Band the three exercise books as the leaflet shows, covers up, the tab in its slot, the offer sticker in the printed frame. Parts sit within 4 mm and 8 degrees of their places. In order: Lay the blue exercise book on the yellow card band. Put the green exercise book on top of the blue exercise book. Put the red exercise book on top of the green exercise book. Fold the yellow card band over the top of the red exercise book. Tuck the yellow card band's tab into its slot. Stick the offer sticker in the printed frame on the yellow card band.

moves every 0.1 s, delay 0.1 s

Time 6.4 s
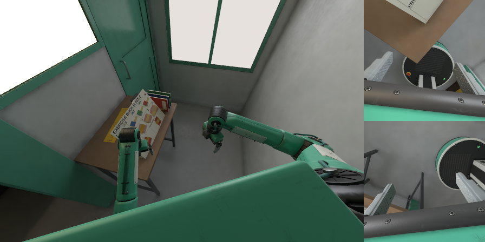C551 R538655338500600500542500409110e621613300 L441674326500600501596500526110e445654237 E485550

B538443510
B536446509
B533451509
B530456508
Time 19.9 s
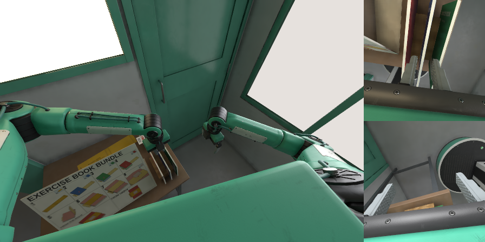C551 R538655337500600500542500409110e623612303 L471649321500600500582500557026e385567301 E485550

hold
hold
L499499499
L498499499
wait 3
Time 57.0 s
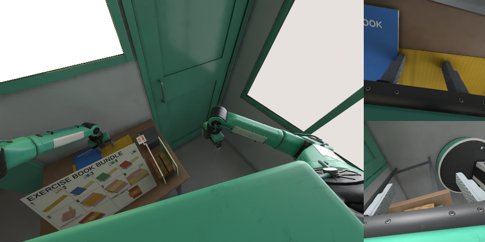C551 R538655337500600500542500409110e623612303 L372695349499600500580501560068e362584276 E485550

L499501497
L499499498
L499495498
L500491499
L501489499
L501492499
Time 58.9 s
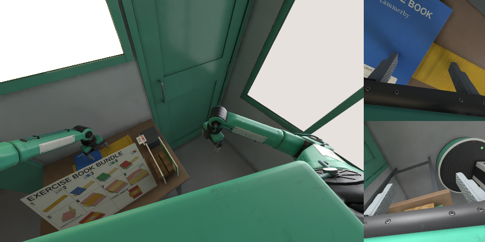C551 R538655337500600500542500409110e623612303 L366693338498600496550505586092e356579269 E485550

L494504488500488500500
L497506493500493500500
L499505497
L501504499
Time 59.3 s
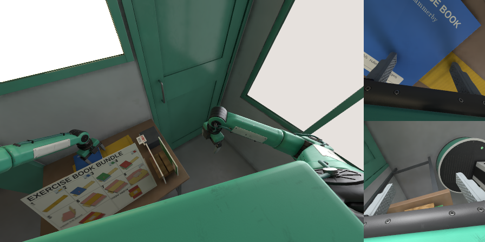C551 R538655337500600500542500409110e623612303 L363695333499600495533505594096e354580266 E485550

L501504499
hold
L501504499499501500495
hold
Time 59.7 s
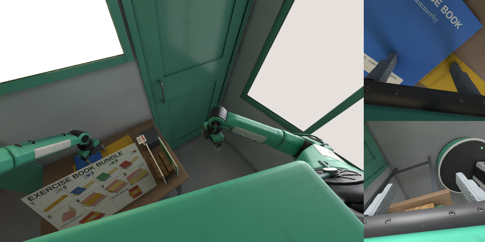C551 R538655337500600500542500409110e623613304 L363695334499600495533505594096e354581266 E485550

L501504499
L501504500
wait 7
L501505499500500500500
L501506499
L501506499501500500497
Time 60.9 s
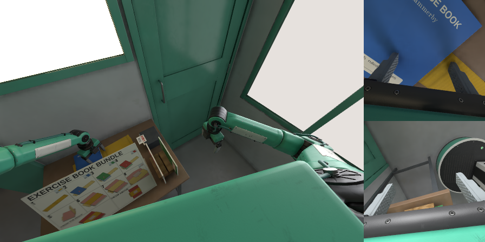C551 R538655338500600500542500409110e623613304 L363695334499600495533505594091e354581266 E485550

L501506500
hold
L502506500
hold
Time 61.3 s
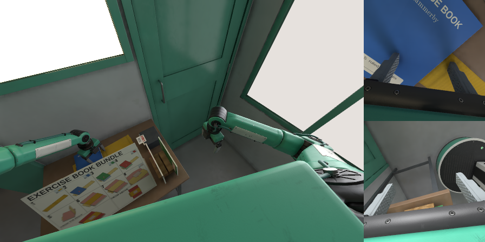C551 R537655338500600500542500409110e623613304 L363695334498600495533505594088e354581267 E485550

hold
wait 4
L501495500
L502482501500500499496
L508466504500501500500e494480498
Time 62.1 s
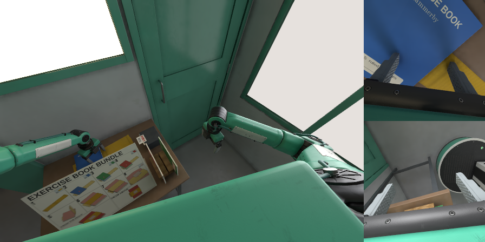C551 R538655338500600500542500409110e623613304 L363695334499600495533505594088e354580266 E485550

L517457507501503500491e495476501
L531461513501505500500e502481510
L541469520500506500492e510488520
L546474523500506500500e514491525
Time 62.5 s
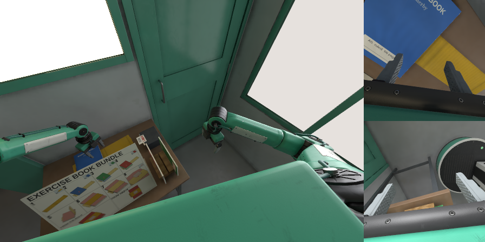C551 R538655337500600500542500409110e623612303 L370680338499600496537504593075e353572266 E485550

L547475522500507500490e515493525
L549475519501508500500e516492525
L550476515501508500491e518492526
L551476512501508500500e518493524
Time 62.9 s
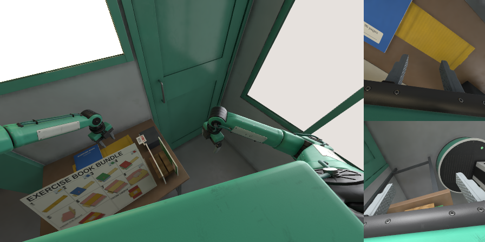C551 R538655337500600500542500409110e623612303 L390669347498600497546504589057e358567275 E485550

L553477510501508500490e520493525
L553480506500508500500e520494523
L555480502500508499492e521493523
L554481498501508499500e521493522
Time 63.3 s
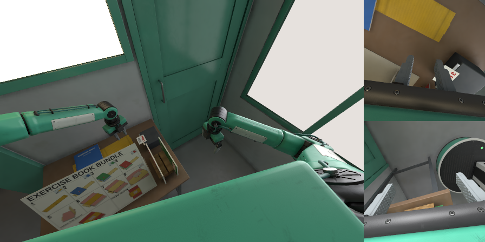C551 R538655337500600500542500409110e623612303 L412660352498600498556503583038e365564285 E485550

L555483494501509499496
L554486489501509499500
L554487485500509499500
L553489481500508499500e524496519
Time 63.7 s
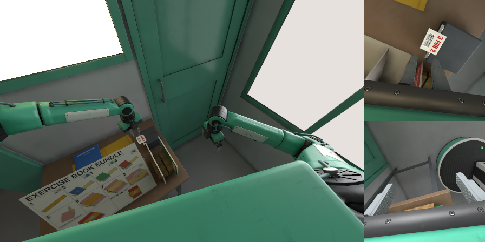C551 R538654337500600500542500409110e623612303 L435652350498600499566502575026e373560293 E485550

L552491478501508499500e524495518
L550493475501508499500
L550495471500508499500
L548496468500508499500
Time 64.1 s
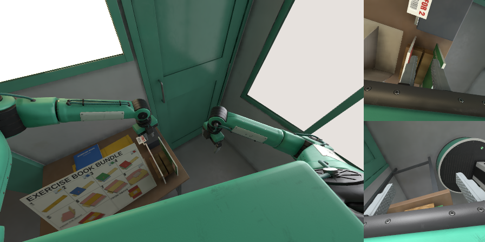C551 R538654337500600500542500409110e623612303 L457649342499600500575501566026e383559300 E485550

L545497467501508499500e527502515
L537498472501506499500e522500512
L525499480500504499500
L513499488
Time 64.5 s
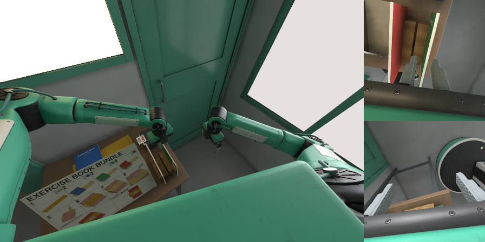C551 R538655337500600500542500409110e623612303 L476649330500600501582500558026e393560306 E485550

L504499495500501500500
hold
hold
hold
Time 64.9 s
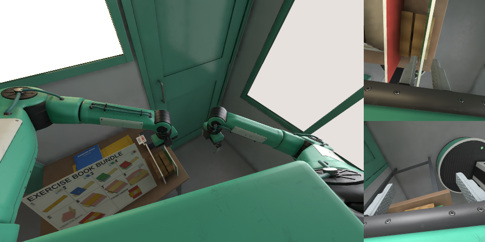C551 R538655337500600500542500409110e623612303 L479649327500600500583500556026e396560308 E485550

hold
L499508499
L498517498
L498525498
L499526499500500499500
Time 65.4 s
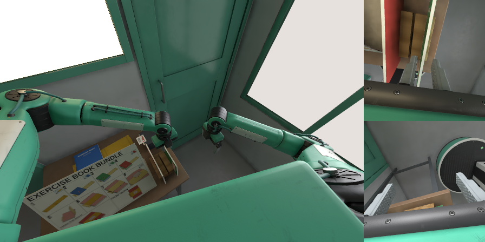C551 R538655337500600500542500409110e623612303 L479653327500600500583500556026e396563308 E485550

L499522498
L499515498
L500507499
L500502499
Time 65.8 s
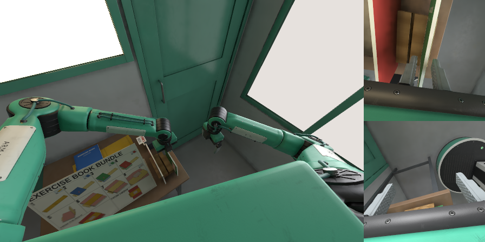C551 R538655337500600500542500409110e623612303 L479662327500600500583500556026e396569307 E485550

hold
L499499498500500500474
hold
L499499499
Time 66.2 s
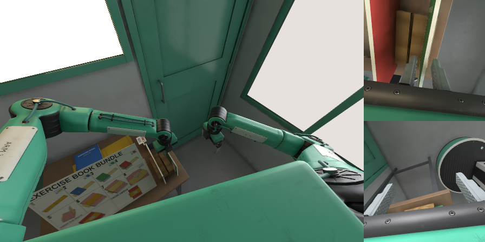C551 R538655337500600500542500409110e623612303 L479663327500600500583500556023e397570307 E485550

hold
L499498499e501497501
L499493499e500494501
L500486499e499490501
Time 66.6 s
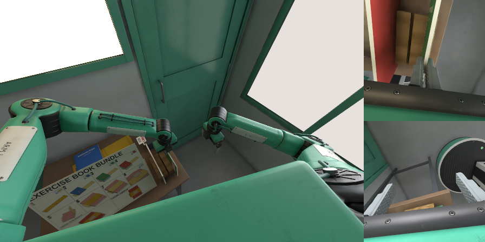C551 R538655337500600500542500409110e623612303 L479662327500600500583500556005e397569307 E485550

L499475499
L499469499
L499472499
L499481498
